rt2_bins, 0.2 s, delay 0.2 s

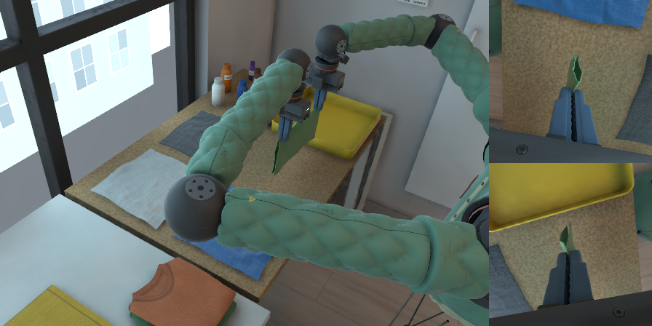R 621 -219 959, 0 0 -100, -100 4 0, 2. L 631 -11 959, 0 1 -100, 100 -5 0, 2. Base. Camera 225 941 1661, 38 -69 -62, -85 -52 6

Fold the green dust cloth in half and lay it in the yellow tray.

0 123 114 128 128 128 128 255 122 114 128 128 128 128 253 128 128 128
